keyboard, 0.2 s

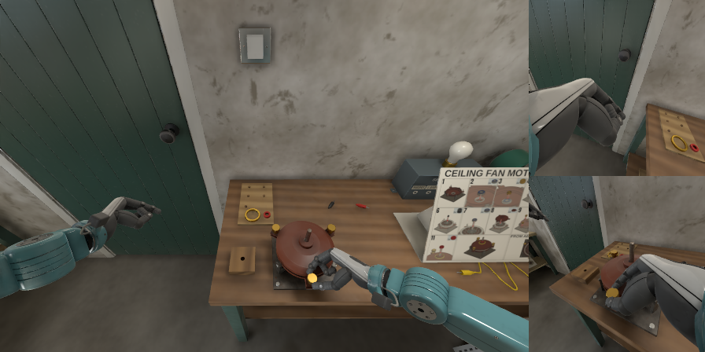R 124 533 198, -70 71 -13, -18 0 98, 8, tips 13 30 124, 16 63 125, 7 44 65. L -285 432 323, 63 64 44, 57 0 -82, 0, tips 21 -44 80, 18 -48 124, 6 -44 74. Base. Head 0 43. Camera 631, 0 68 73, 100 0 0

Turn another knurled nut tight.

R> x8
